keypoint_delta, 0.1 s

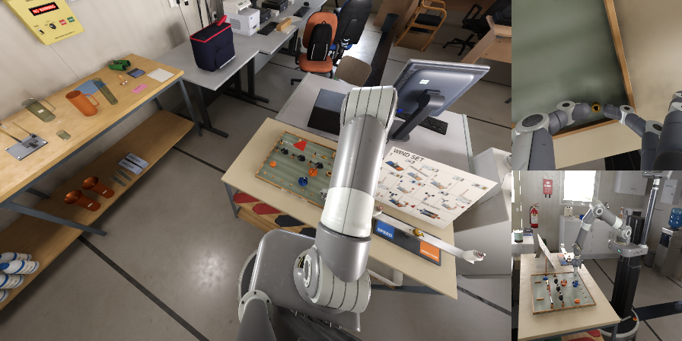R 413 905 351, 1 100 -1, 64 -2 -77, 19, tips 0 -22 158, 30 125 157, 0 20 161, -30 125 157. Base. Camera 924, 0 85 53, 100 0 0

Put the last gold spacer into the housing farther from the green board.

R500503500496500503502500496t500500500i500500500m500500500r500500500 B500500500
